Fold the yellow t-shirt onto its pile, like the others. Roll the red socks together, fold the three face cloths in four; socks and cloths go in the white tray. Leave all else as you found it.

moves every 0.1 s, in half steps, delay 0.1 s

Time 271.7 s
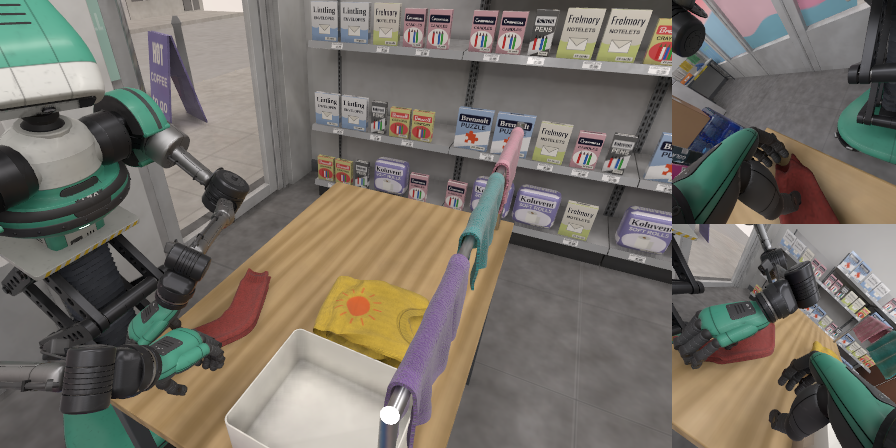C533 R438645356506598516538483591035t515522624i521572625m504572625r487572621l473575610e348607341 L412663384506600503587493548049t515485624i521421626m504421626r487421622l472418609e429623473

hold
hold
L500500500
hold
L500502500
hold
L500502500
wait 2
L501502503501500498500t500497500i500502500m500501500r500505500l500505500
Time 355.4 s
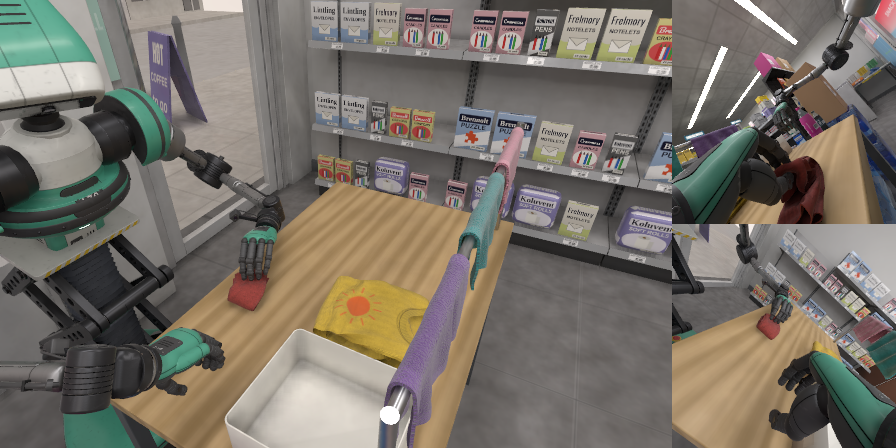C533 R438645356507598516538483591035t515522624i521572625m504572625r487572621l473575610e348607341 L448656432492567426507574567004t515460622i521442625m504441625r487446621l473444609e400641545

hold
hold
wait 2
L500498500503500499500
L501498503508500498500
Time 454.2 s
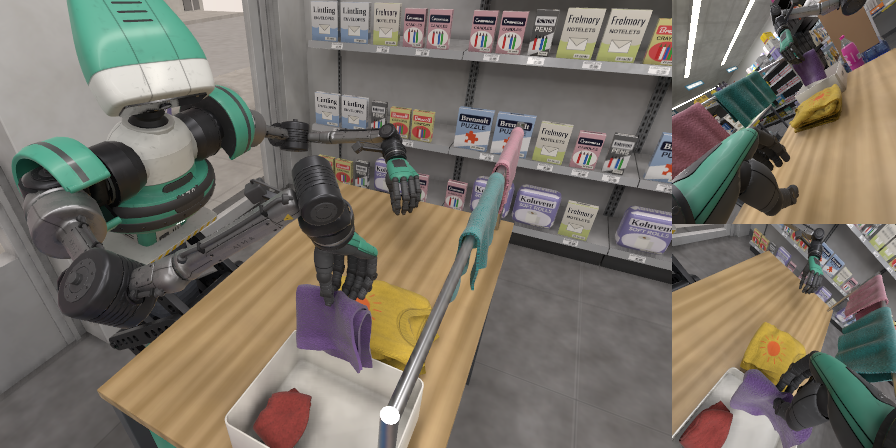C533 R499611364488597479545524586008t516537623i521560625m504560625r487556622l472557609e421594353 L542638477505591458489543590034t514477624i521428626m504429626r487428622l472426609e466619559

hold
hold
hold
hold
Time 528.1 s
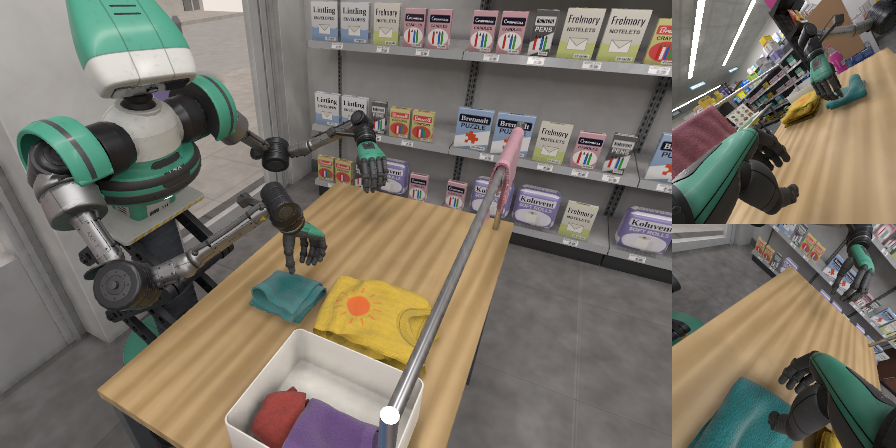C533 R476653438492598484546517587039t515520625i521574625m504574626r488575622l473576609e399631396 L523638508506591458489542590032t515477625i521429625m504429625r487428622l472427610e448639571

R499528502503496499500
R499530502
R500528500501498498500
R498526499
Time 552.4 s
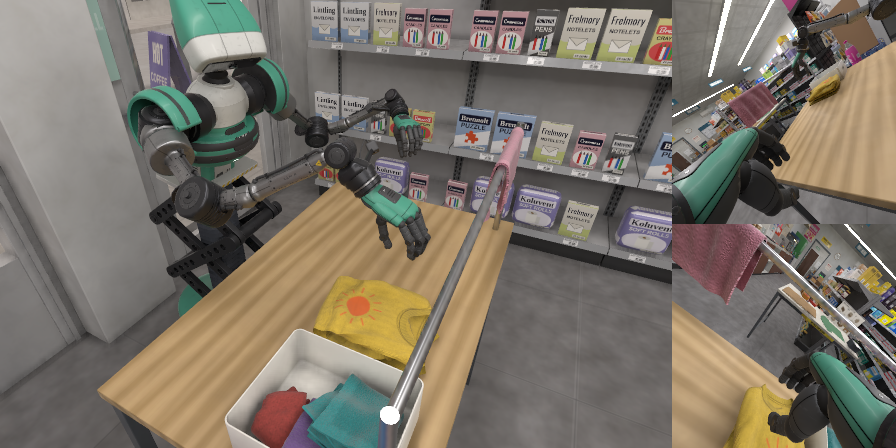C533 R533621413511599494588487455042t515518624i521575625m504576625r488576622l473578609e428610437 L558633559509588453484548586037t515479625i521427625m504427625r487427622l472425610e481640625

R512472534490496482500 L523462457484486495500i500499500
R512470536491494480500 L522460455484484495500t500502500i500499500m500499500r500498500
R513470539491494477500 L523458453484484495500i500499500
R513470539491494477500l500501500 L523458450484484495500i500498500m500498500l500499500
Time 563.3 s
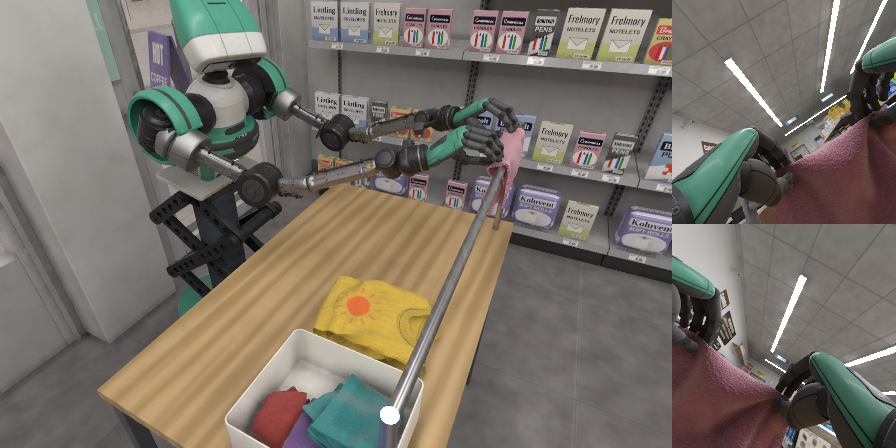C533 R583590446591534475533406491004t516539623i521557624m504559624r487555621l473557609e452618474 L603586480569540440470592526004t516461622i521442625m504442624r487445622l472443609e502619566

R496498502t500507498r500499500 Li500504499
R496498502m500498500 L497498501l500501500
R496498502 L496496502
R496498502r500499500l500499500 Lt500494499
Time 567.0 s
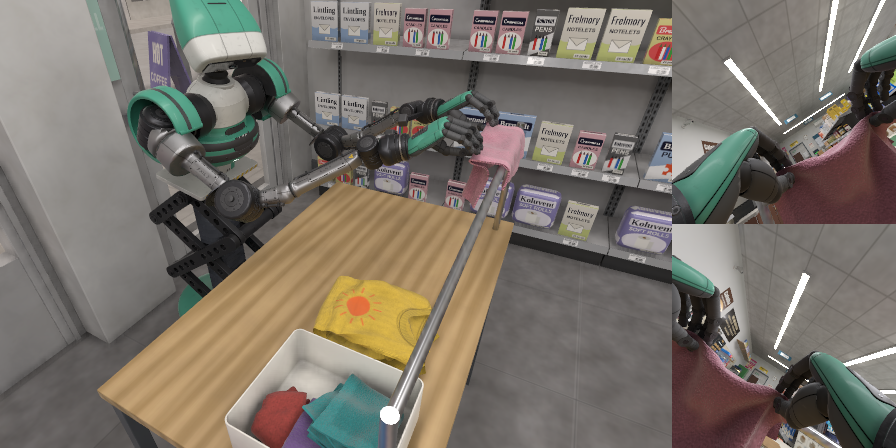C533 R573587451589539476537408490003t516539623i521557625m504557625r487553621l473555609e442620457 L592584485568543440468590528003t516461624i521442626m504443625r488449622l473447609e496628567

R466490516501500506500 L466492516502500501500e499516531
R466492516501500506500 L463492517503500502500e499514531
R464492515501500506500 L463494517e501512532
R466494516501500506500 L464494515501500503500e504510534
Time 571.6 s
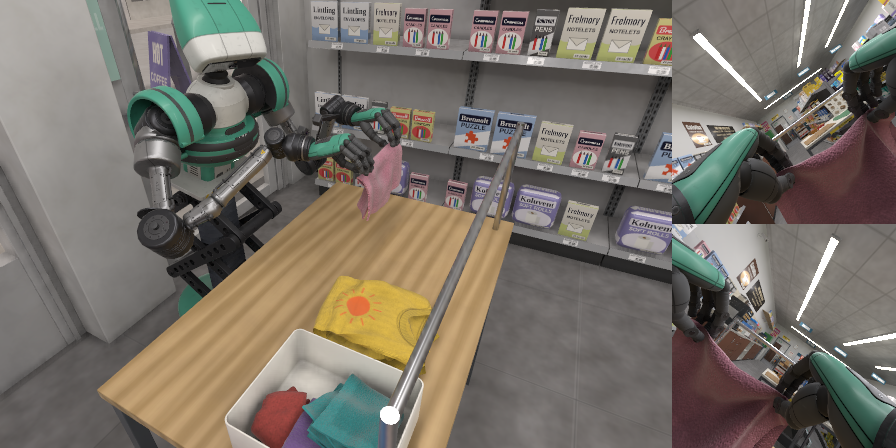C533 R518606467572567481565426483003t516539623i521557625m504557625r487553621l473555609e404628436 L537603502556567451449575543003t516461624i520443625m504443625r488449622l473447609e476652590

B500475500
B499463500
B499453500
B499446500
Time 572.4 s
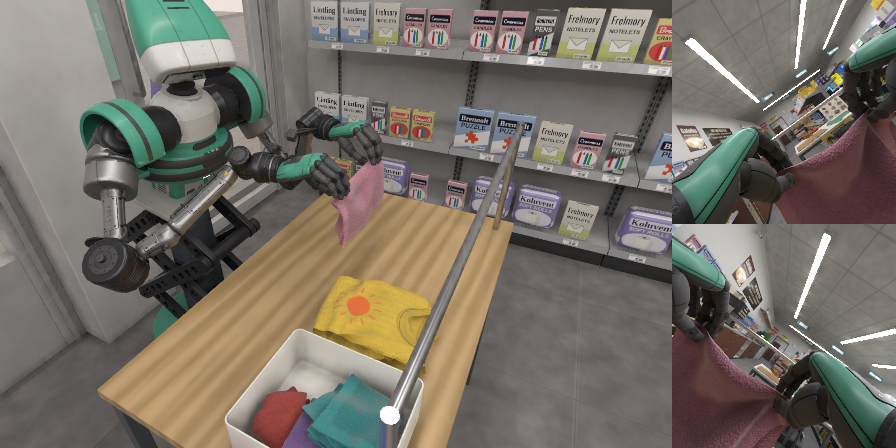C533 R501606437572567481565426483003t516539623i521557625m504557625r487553621l473555609e389628407 L520603472556567451449574543003t516461624i520443625m504443625r488449622l473447609e461652562

B499442500
B499448500
B499456500
B499466500
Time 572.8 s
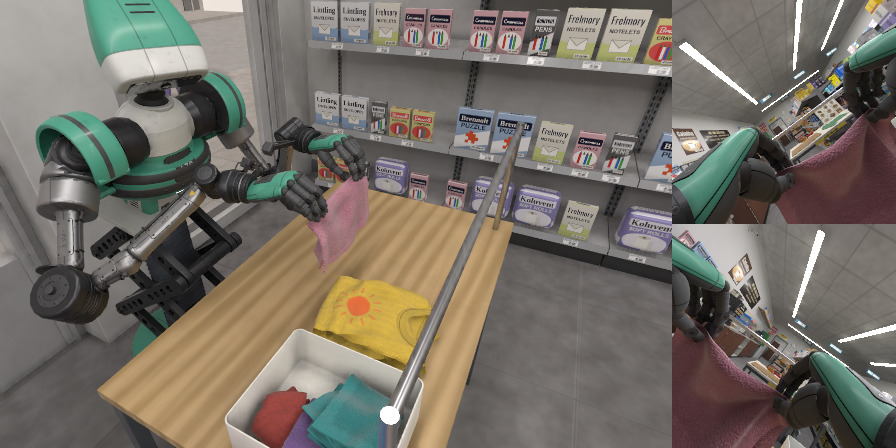C533 R490606416572567481564425483003t516539623i521557625m504557625r487553621l473555609e377628387 L508603451556567451449574544003t516461624i520443625m504443625r488449622l473447609e449652542

B500477500
B500489500
hold
hold
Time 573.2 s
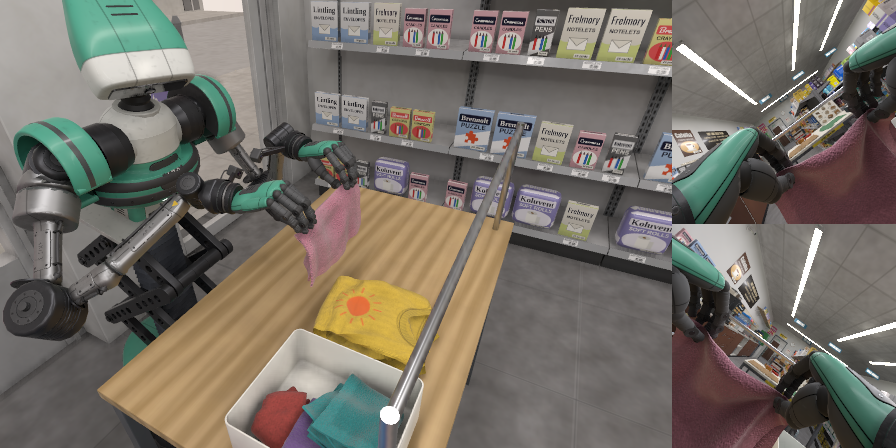C533 R486606409572567481564426483003t516539623i521557625m504557625r487553621l473555609e372628378 L505603444556567451449574544003t516461624i520443625m504443625r488449622l473447609e444652532

hold
hold
hold
hold
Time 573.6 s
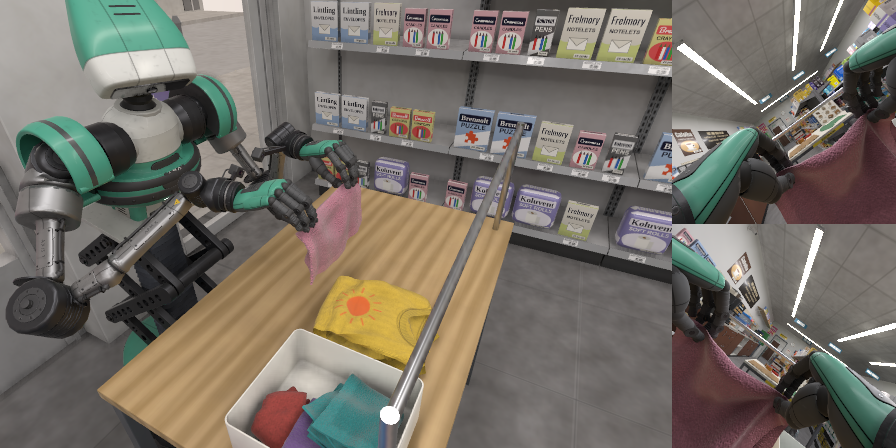C533 R486606410572567481565426483003t516539623i521557625m504557625r487553621l473555609e372628378 L505603445556567451449575543003t516461624i520443625m504443625r488449622l473447609e444652533

hold
hold
hold
hold
R498504499 L497504501
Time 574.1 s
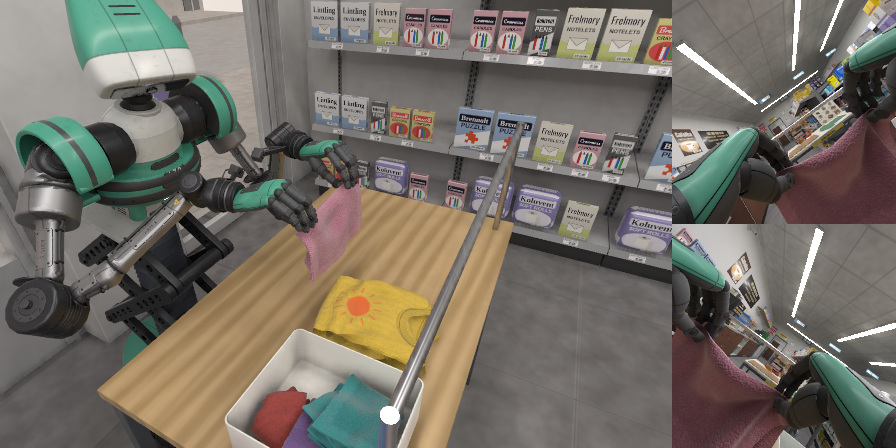C533 R486606410572567481565426483003t516539623i521557625m504557625r487553621l473555609e372628378 L505603445556567451449575543003t516461624i520443625m504443625r488449622l473447609e444652533

R496512500 L496512500502500501500
R492522497501500503500 L493522500
R489530498501498506500 L491530499503502502500
R489536498 L490536501502502504500
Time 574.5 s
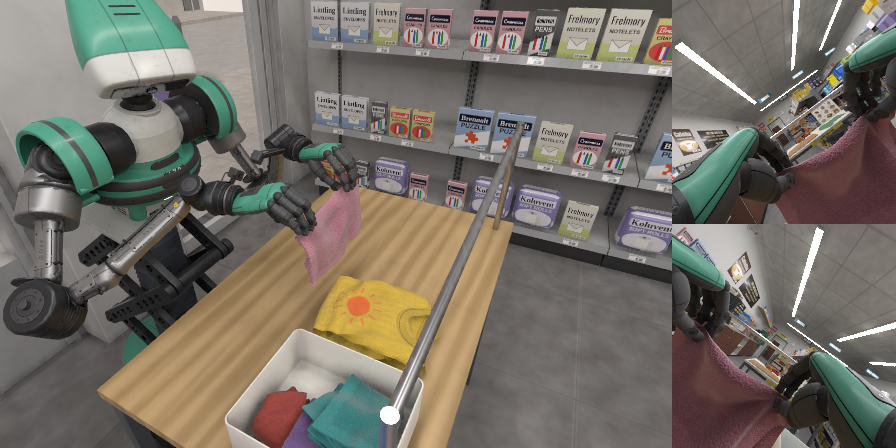C533 R485608410571567481565426483003t516539623i521557625m504557625r487553621l473555609e370629378 L504605445556567451449574544003t516461624i520443625m504443625r488449622l473447609e443653533

R488540500502498504500 L489540502504502505500
R488542500501500506500 L489540502
R488538500501498506500 L489538502503502502500
R492536502 L491536503502502504500
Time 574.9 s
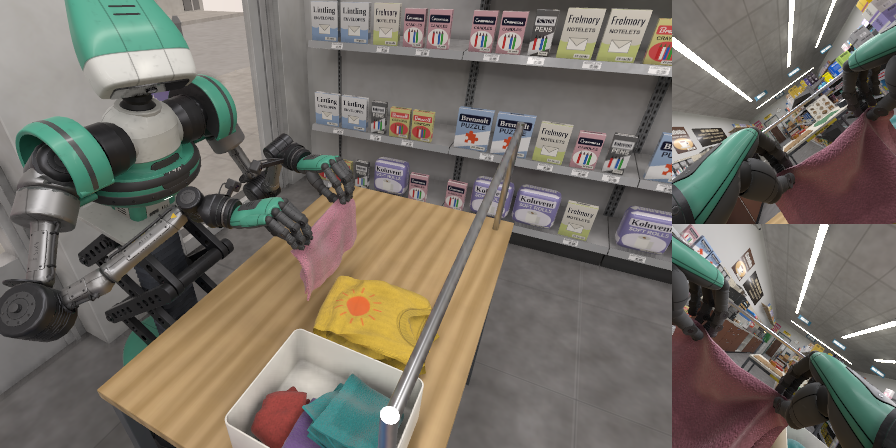C533 R483616409569570482568428483003t516539623i521557625m504557625r487553621l473555609e365630378 L502613445554570452448572546003t516461624i520443625m504444625r488449622l473447609e439655537

R493534500501500503500 L492534505502502504500
R493534503501500506500 L493534503502502504500
R494534501e487500499 L493532503503502502500
R493534503500498504500 L493534503503502502500
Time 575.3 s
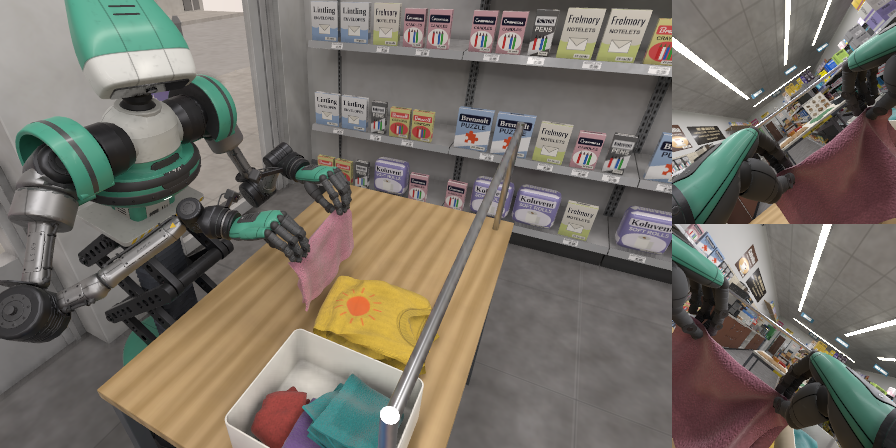C533 R481623410568572483570430483003t516539623i521557625m504557625r487553621l473555609e362632379 L500621446551572453447570548003t516461624i520443625m504444625r488449622l473447609e435656541

R493534503501498503500 L495532504503500502500
R493532503502498504500 L494534506502500504500
R493532503501500506500 L492532505502500504500
R492528505501500506500 L492530505502502504500
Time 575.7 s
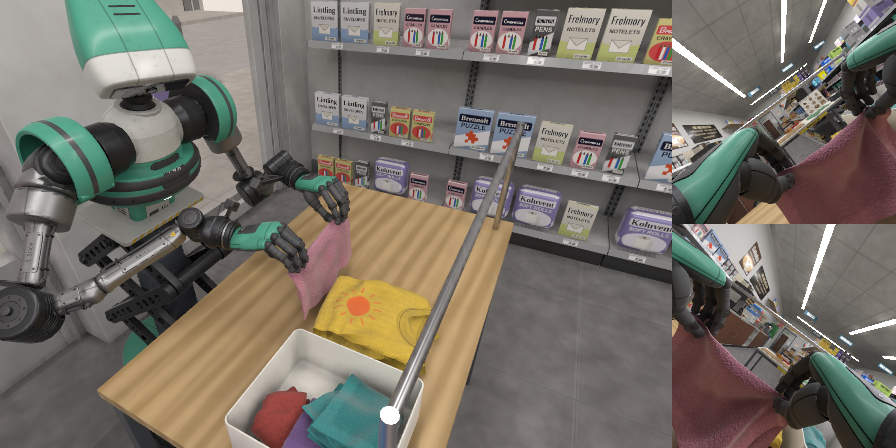C533 R480631410566574484572432483003t516539623i521557625m504557625r487553621l473555609e359632379 L499628446550574454446568550003t516462624i520443625m504444625r488449622l473447609e431657544

R491528506 L492526505503502502500
R490528505501498503500 L491526506505500503500
R490526505501498506500 L487524506505500503500
R487524506 L486522507504502505500i500506498
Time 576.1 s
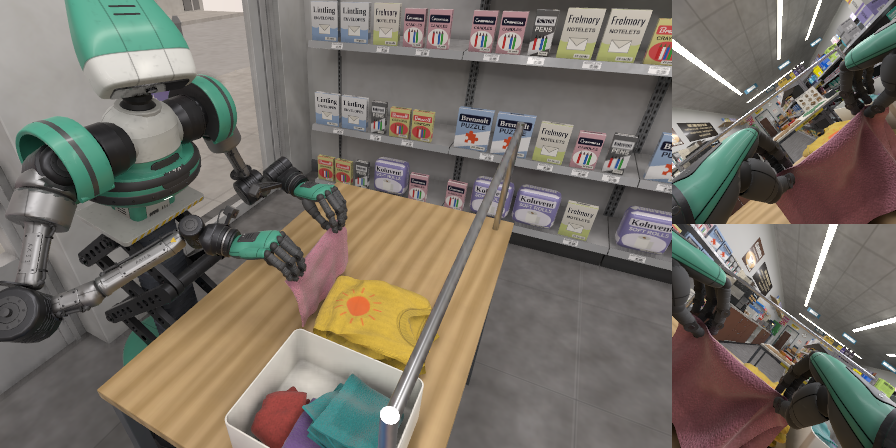C533 R478636411564575485573434483003t516539623i521557625m504557625r487553621l473555609e357634380 L498634447548576455445565552003t516462624i520443625m504444625r488449622l473447609e429658547

R485522509501500506500 L485522509
R482522510501500506500 L484522511502500504500
R482520510501500506500 L481522511504500505500
R480520509501500506500 L479520510504500505500
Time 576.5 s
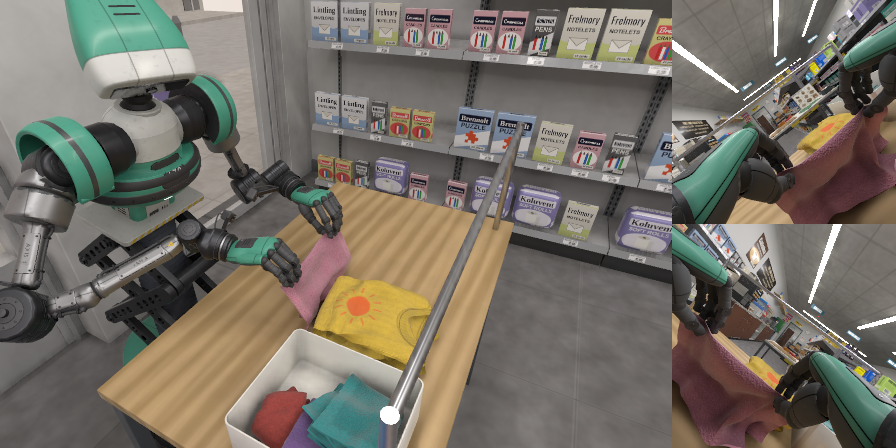C533 R475641413561578486576437483003t516539623i521557625m504557625r487553621l473555609e354634380 L495639449545578457443563554003t516462624i521443625m504444625r488449622l473447609e425658550

R479520510500498507500 L479520510504502505500
R479520510500498507500 L479520510505502503500
R481518511501498506500e489494495 L481518511505500503500
R481520511503500507500e491494496 L482518510506500506500
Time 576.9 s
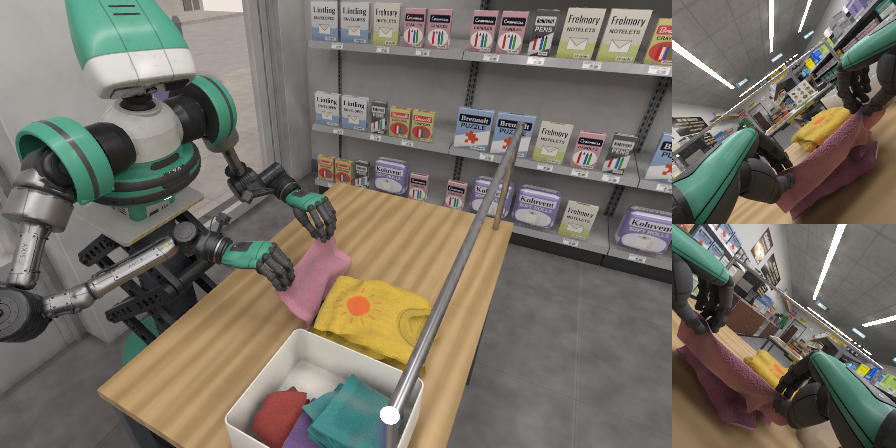C533 R471646415558581487579441483003t516539623i521557625m504557625r487553621l473555609e351634380 L490643451543580459442559556003t516462624i521443625m504444625r488449622l473447609e422658553

R482520510502500508500 L482518510506502506500
R482520510502500508500 L482520510506502506500
R482520510502498508500 L481522511506502506500
R479522510502498508500 L479522510506500506500
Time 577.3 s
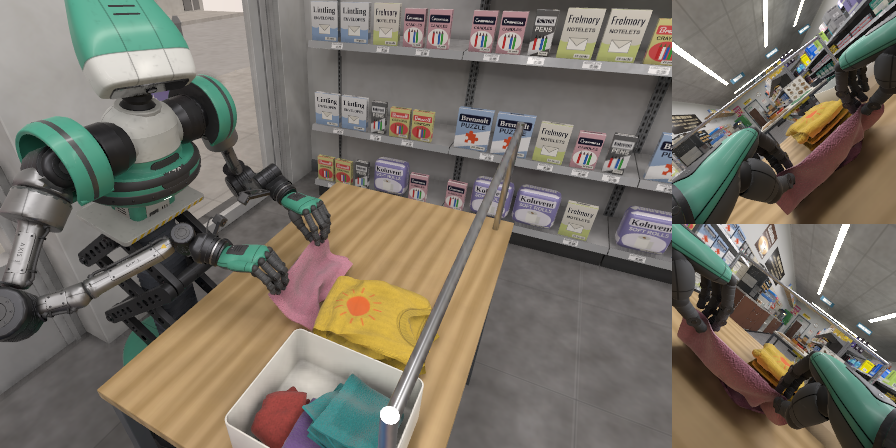C533 R467650417554583488582445482003t516539623i521557625m504557624r487553621l473555609e350633380 L486647453539583462440555558003t516462624i521443625m504444625r488449621l473447609e420658556

R479524510501498510500 L479522510507502507500
R478524512502498511500 L478524512507502507500
R478522512502498511500 L478524512507502507500
R479522510502498511500 L478524512508502510500
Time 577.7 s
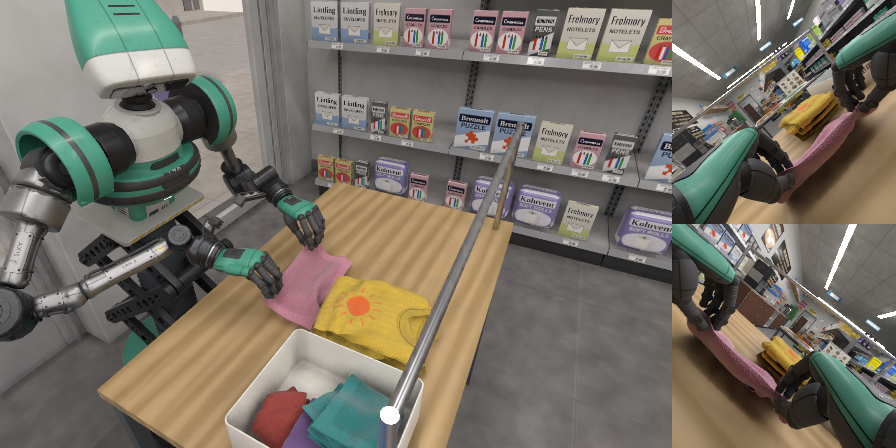C533 R463655419548587490585451483003t516539623i521557625m504557624r487553621l473555609e347633380 L482652456535587465439550561003t516462624i521444625m504444625r488449621l473447609e417657558

R479522510502498511500 L479522510508502510500
R482522510502498511500 L482520510507502507500
R482520510501498510500 L482520510507502507500
R485516509502500508500 L486516507506502506500
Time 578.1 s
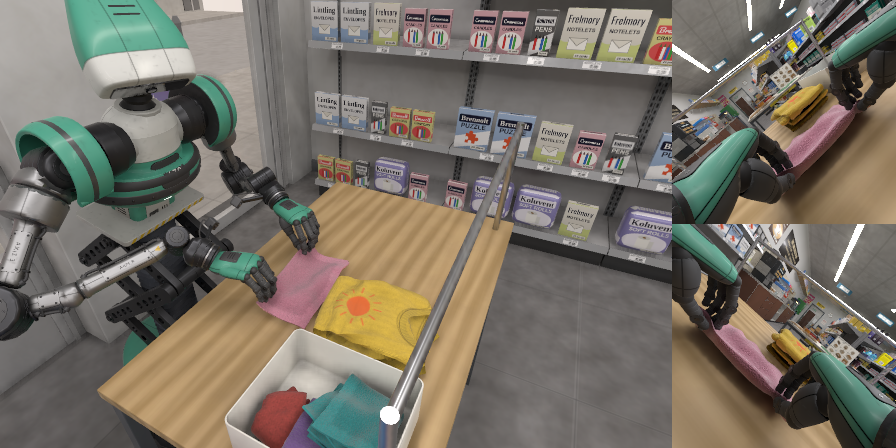C533 R458659421542590492589457483003t516539623i521557625m504557624r487553621l473555609e346632379 L478657458530590469437543564003t516462624i521444625m504444625r488449621l473447609e415656561

R488512507500500507500 L487512506506502506500
R492508505501498506500 L491508503
R495506504 L493506503503500502500
hold
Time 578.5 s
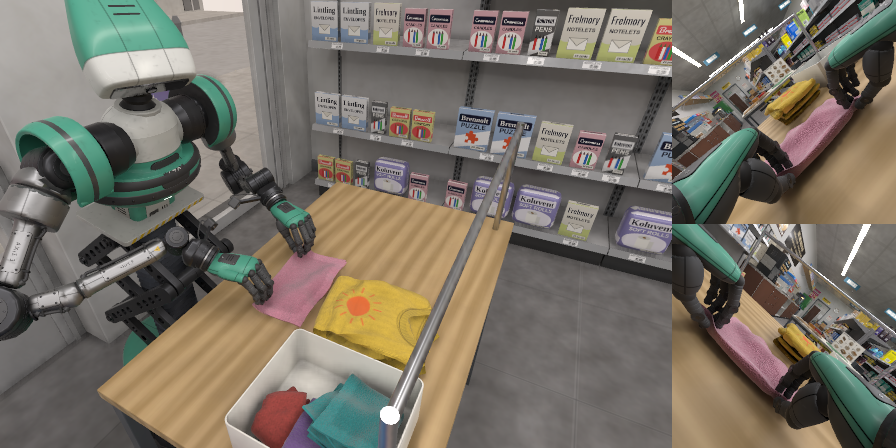C533 R455662423537593493591462484003t516539623i521557625m504557624r487553621l473555609e346632380 L475660460526593472436538567003t516462624i521444625m504444625r488449621l473447609e415656562

hold
hold
hold
R498498499501500503500t500507498 L500500500502500501500t500491497
R498498499502500508500t500506498i500497499 L499500502504500505500t500496498i500502499m499500500r500496500l499496500
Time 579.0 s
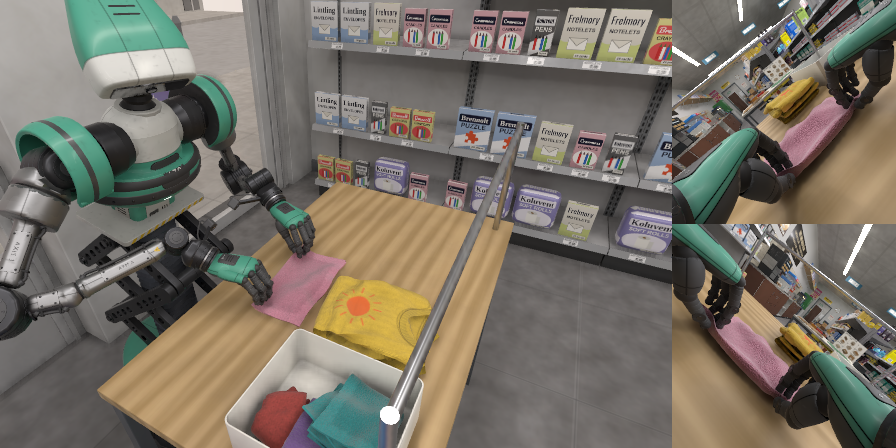C533 R455663423537593493591463484003t516539623i521557625m504557624r487553621l473555609e345632380 L475660460526593473436537567003t516462624i521444625m504444625r488449621l473447609e414656562

R498498499501502513500t500503499i500499499m500499500r500502500l499501500 L499498502509500508500t499503500i500497500m500496501r500492500l500494500
R497500501504500517500t499498500i500502500m500502500r500506500l499505500 L498498503511500512500t499504500r500492500l499492500
R494500501503500521500t499492501i500507501m500507501r500511500l500508500 L496498502515500514500t499509500i500492500m500492500r500492500l500490500
R494498501505500522500t499494501i500504501m500504501r500507500 L496498502516500515500t499505500i500496500m500497500r500496500l500495500
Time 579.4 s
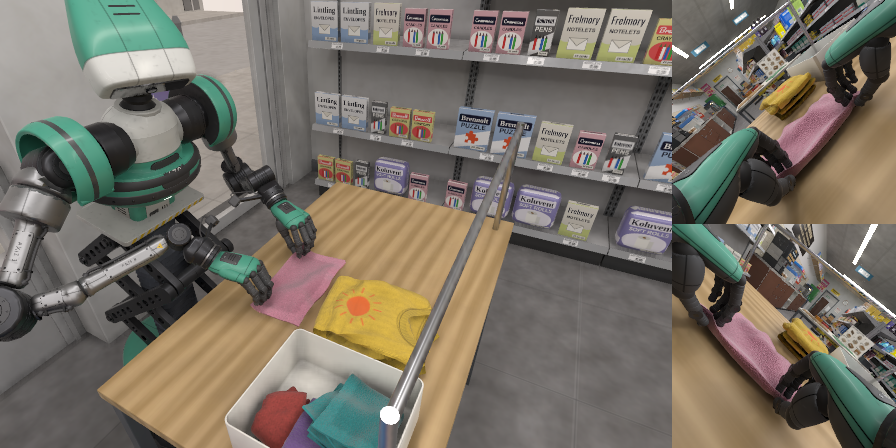C533 R454663423528596495594472483006t516537623i521558625m504558625r487556621l472558609e348632379 L474660460520596479434529569009t515465624i521441625m504440625r488441621l472440609e417657559

R494498501503500521500t499490501i500508500m500508501r500509500l500510500 L496498502516500515500t500507500i500493500m500494500r500492500l500492500
R496500500504500519500t500497500i500502500m500502500r500502500l500504500 L496500502515500514500t500502500i500497500m500498500r500496500l500497500
R497500501502500516500t500493500i500506500m500506500r500507500l500507500 L498500503511500512500t500507500i500493500m500492500r500491500l500492500
R497496501502500511500t500494500i500506500m500506500r500506500l500506500 L498498503509500508500m500494500r500494500
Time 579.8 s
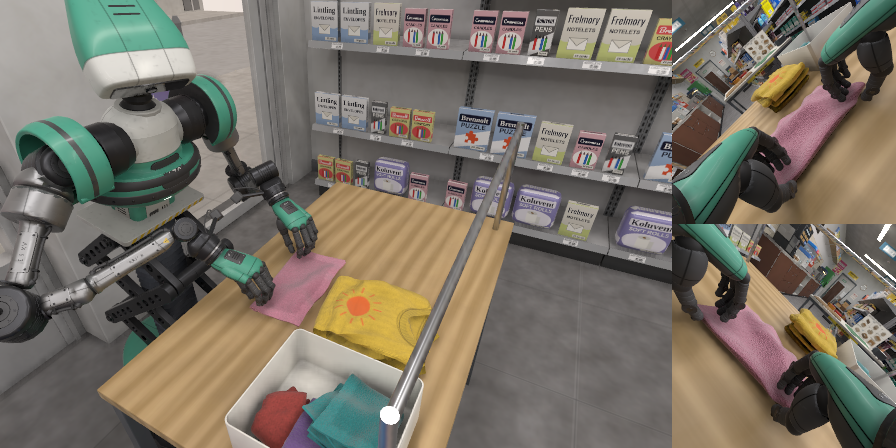C533 R453663423514599498597486483021t515529624i521565626m504565625r487565621l473567609e353632379 L473660461510599490431514571022t515472624i521434625m504435625r488434621l472432609e423658553

R499490502 L501492503
R501482498499498502500e510490492 L502484501500502500500
R504474498500496500500 L504474500497504498500
R504466498500492500500 L506466502495504497500
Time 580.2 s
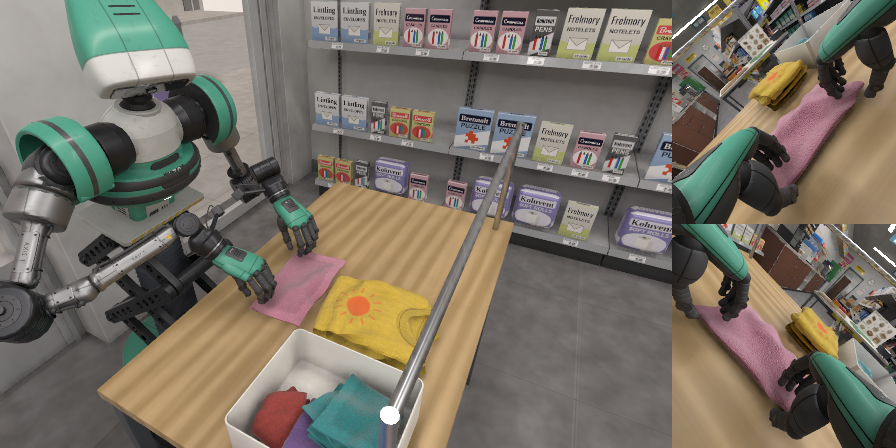C533 R453661423510599498598489484032t515523624i521571625m504571626r487571621l473573609e355631378 L473658462508599492432511572032t515477624i521430625m504429625r488429621l472427609e425658550

R506464499500492500500 L508466503496504495500
R506468499500490500500 L509468504496504495500
R507476500500488500500 L512474508496506495500
R510482499500488500500 L514478511495506497500e512492518
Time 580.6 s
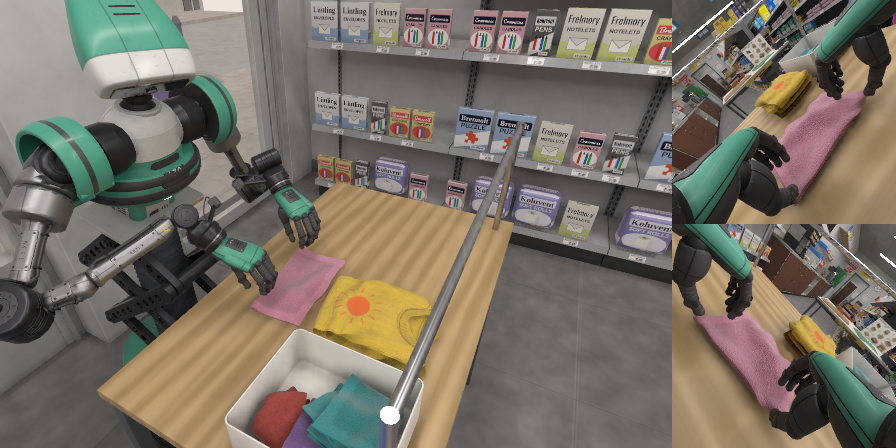C533 R454654423510599499599489490033t515523624i521571625m504571626r487571621l473573609e357629376 L475652462510599489434515574032t515477624i521430625m504429625r488428621l472427609e428657550

R515486507501484503500 L520484517495510497500e510490525
R518486512500480504500 L525484523495512497500e508490529
R522486517500476504500 L531488529495514497500e505490532
R525486523500474504500r500501500 L535488534495514497500
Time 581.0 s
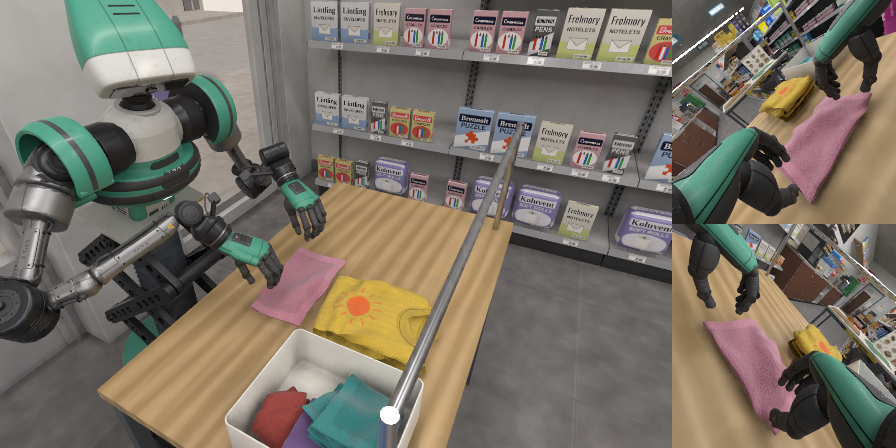C533 R457651425508600500600492502033t515523624i521571625m504571626r487571621l473573609e361627376 L479648466512598484440520578032t515477624i521430625m504429625r488428621l472427609e430656554

R528488527500472504500 L537488538493514496500
R529488528500472504500 L539488539493516496500
R531490529500472504500 L541490543495516497500
R530492531500470504500 L543490544495518497500
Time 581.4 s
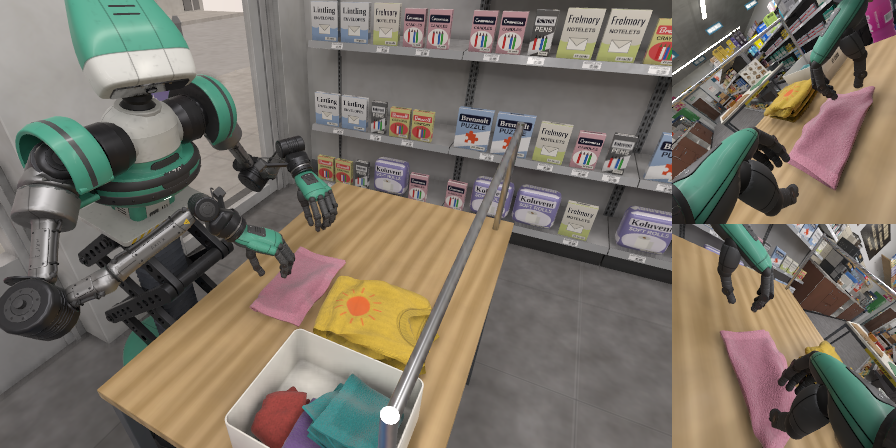C533 R462649430505600501598495521033t515523624i521571625m504571626r487572621l473573609e369628377 L487646473513597479450525583032t515477624i521430625m504429625r488428621l472427609e431653561

R530494531498470506500 L543490544495516497500
R530494531497470505500 L541490543495516497500
R530494531498472503500 L539490539495514497500
R527496532499474502500i500501500l500501500 L537492538494514498500
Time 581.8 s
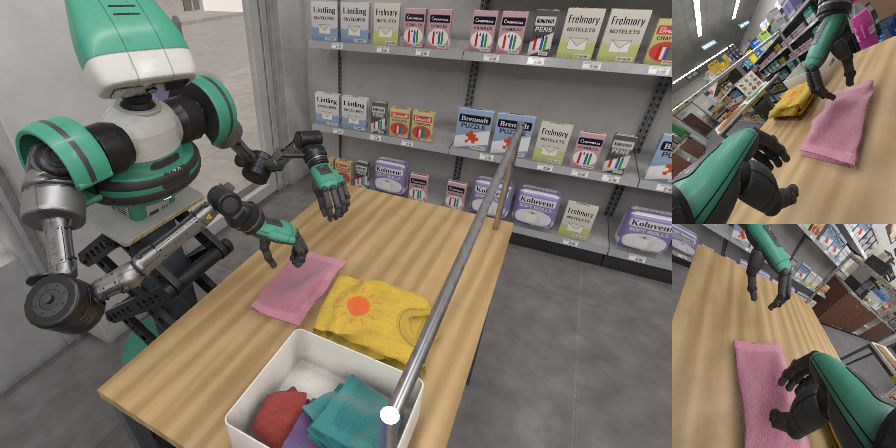C533 R468648436501600500591499542033t515523624i521571625m504571626r487572621l473573609e379627379 L496644482512596474460529587032t515477624i521430625m504429625r488428621l472427609e432649567

R525500531499474502500 L536490537494514498500
R524504532499474502500 L538490537494514498500
R527508536499474502500 L540492538495514497500
R529510540499472502500t500499500m500501500 L542492539494512498500e517494499
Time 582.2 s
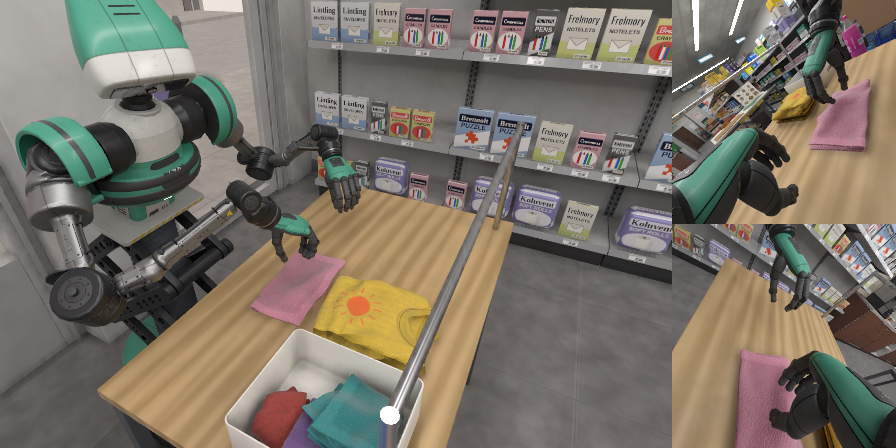C533 R474648443499600499582501558033t515523624i521572625m504571626r487572621l473574609e388627383 L503642489510594469469533589032t515477624i521430625m504429625r488428621l472427609e435647570

R530514543498470503500 L541492540494512498500
R530516543499470502500 L542492542494514498500
R528518542499472502500 L542490542494514498500
R527518539497474501500r500501500 L541490540494512498500
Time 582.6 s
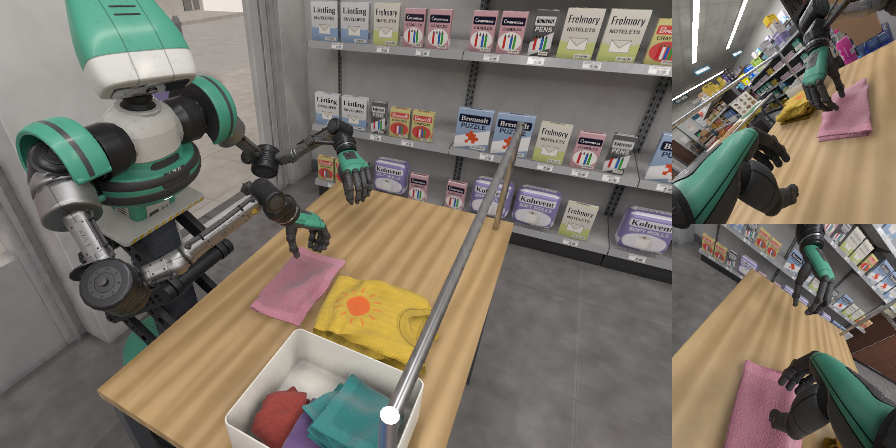C533 R480652451498600498568503573035t514522624i521572625m504572626r487572621l473574609e397626389 L512640497509593464478537590032t515477624i521430625m504429625r488428621l472427609e439645570

R526518538497474501500 L537492535496512500500
R524518537499476502500 L533494533496512500500
R521516530500480500500 L529494528496510500500
R517514525500484500500 L525496523497506498500
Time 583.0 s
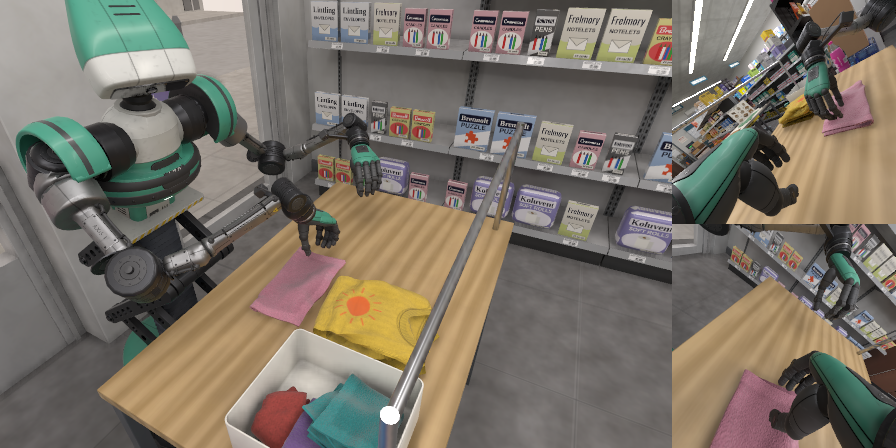C533 R485655459497600496554505584035t514522624i521572625m504572626r487573621l473574609e405625396 L519638504506591459486541590032t515477624i521430625m504429625r488428621l472427609e444642570

R511508519498488499500 L516496515498504499500
R509504513500492500500 L510496511
L504498505500502500500
hold
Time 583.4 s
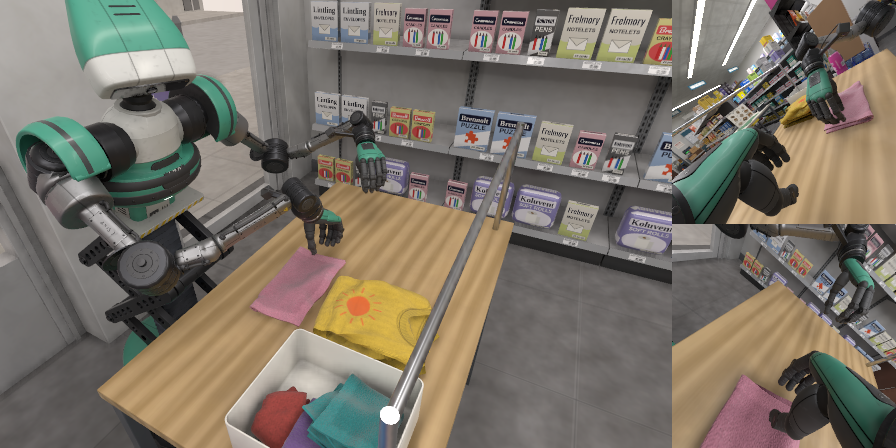C533 R487657462497600495547505588035t514522624i521572625m504572626r487573621l473574609e409625401 L522638507505591458489542590032t515477624i521430625m504429625r488428621l472427609e447640570

hold
hold
R499502502t501499500i500501500l500501500
R499506502
R499512502500498500500
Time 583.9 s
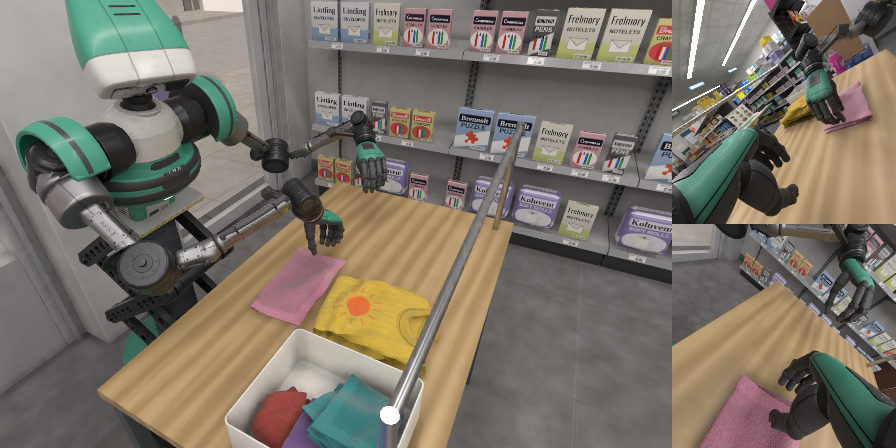C533 R487657462497600496547505588035t515522624i521572625m504572626r487573621l473574609e409625401 L522638507505591458489542590032t515477624i521430625m504429625r488428621l472427609e448640569

R499518502
R501520503500496500500
R501522503m500501500
R501522503
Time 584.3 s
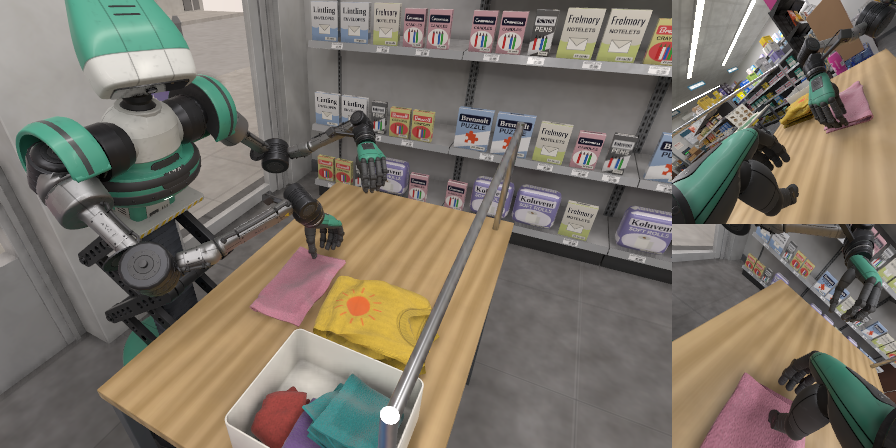C533 R488661463498600496545505589036t515521624i521573626m504572626r487573621l473575609e409626402 L522638507505591458489542590032t515477624i521430625m504429625r488428621l472427609e448640570

R499520502500498500500
R499514502
R499508502
R500504500
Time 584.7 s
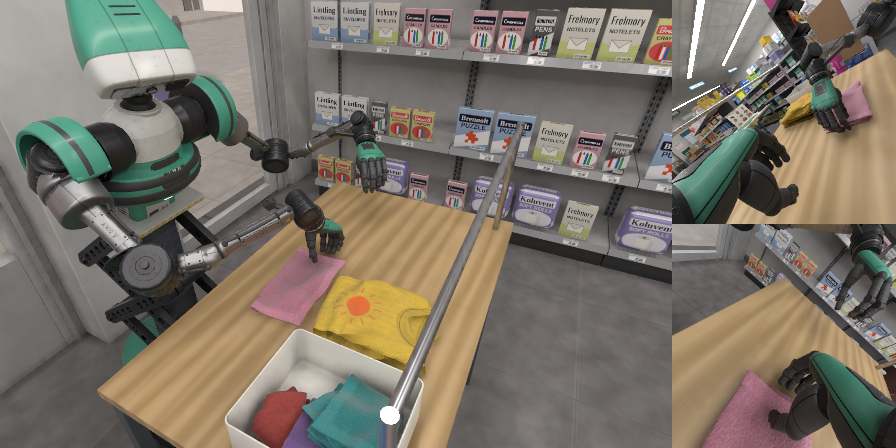C533 R487665463498600496544505590037t515521624i521573626m504573626r487573621l473575609e408627402 L522638507505591458489542590032t515477624i521430625m504429625r488428621l472427609e448640570

hold
R500502500
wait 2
R499502497t500503500i500498500m500498500r500495500l500495500
R498502496t500507499i500496499m500497499r500494500l500494500
R499502494498500499500t500501500i500499500m500499500r500497500l500497500
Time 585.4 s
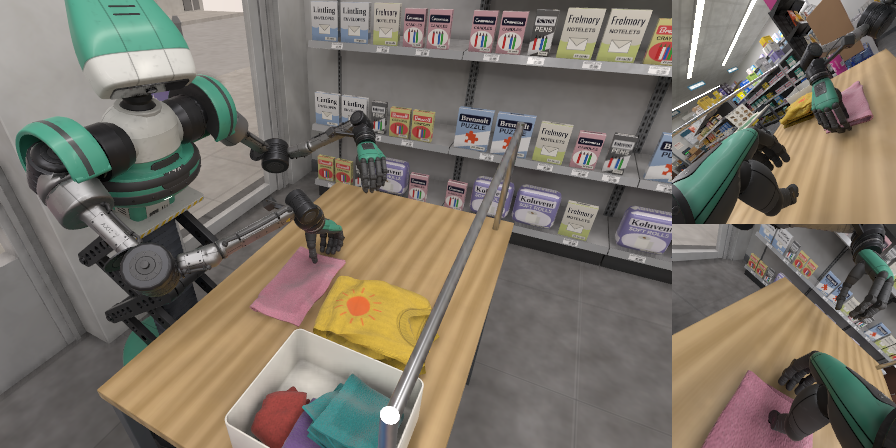C533 R487665463498600495544505590036t515521624i521572625m504572626r487570621l473572609e408627403 L522638507505591458489542590032t515477624i521430625m504429625r488428621l472427609e448640569

R498502496t500505499i500498499m500498499r500497500l500497500
R498500496499500502500t500501500i500499500m500498500r501500500l499500500
R499502494499500502500i500499500m500499500r500498500l500498500
R499500494t501504500i500498500m500499500r500498500l500498500
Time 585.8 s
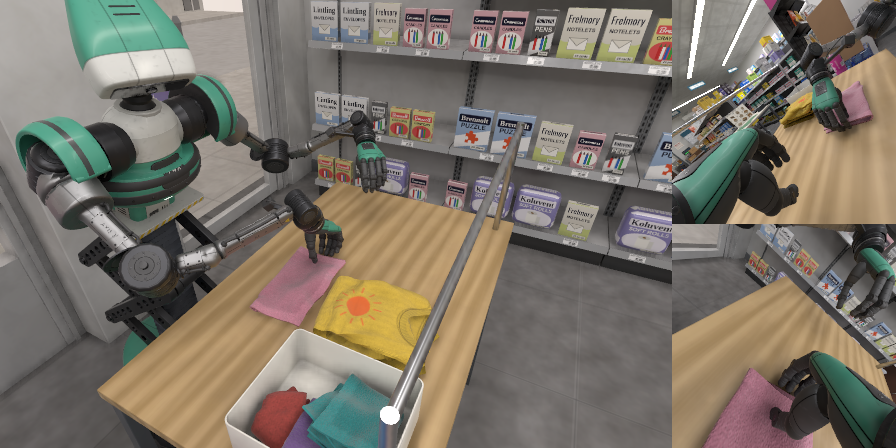C533 R487665462497600494544506590029t515525624i521569625m504570625r487567621l472569609e408627402 L522638507505591458489542590032t515477624i521430625m504429625r488428621l472427609e448640569

Rt500502500i500497500m500496500r500497500l500497500
R498500496497500501500t500503500i500496500m500495500
R498502496r500497500l500497500 L500500500
R498500496497500501500t500502501i500497501m500496500
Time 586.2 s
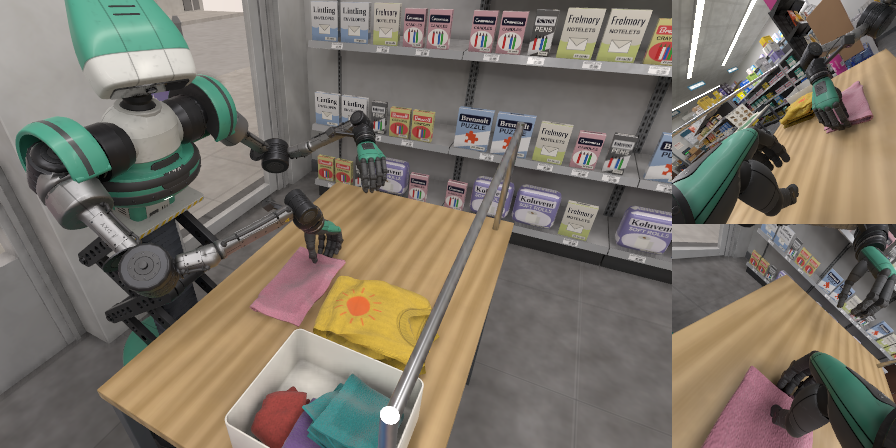C533 R487665462497600493544508589023t515528624i521566625m504566625r487564621l472567610e408627402 L522638507505591458489542590032t515477624i521430625m504429625r488428621l472427609e448640570

R498500496499500502500t500502501i500496500m500495500r500497500l500497500
R499500494499500502500t500502501i500495500
R499502494497500501500t499500500i500498500m500499500r500497500l500497500
R498502496497500501500t500505498i500496499m500499499r500495500l500495500
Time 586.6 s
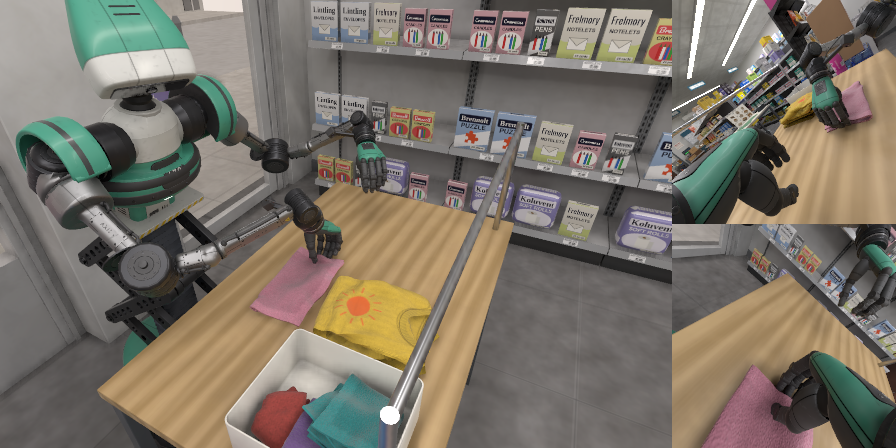C533 R486665461496600492544509589016t516531625i521562625m504561625r487561621l473563610e408626402 L522638507505591458489542590032t515477624i521430625m504429625r488428621l472427609e448640570

Rt500510497i500494498m500497499r500495500l500495500
Rt501512497i500493498
hold
Rt501507498
